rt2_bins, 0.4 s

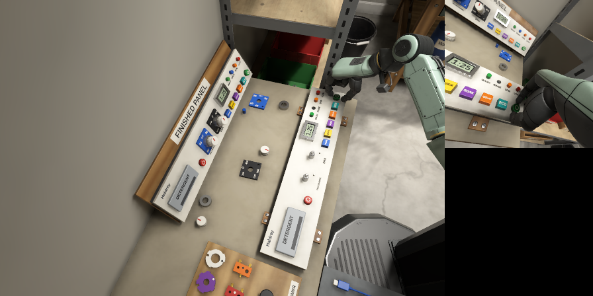R 262 -474 899, 1 -2 -100, 81 -59 2, 14, tips 20 33 148, 21 78 150, 9 53 76, -13 51 67. Camera 562 160 1646, 10 -51 -85, -99 -2 -10

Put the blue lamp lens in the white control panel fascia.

0 131 128 136 128 128 125 225 128 129 128 128 129 128 128 128 134 128 127 134
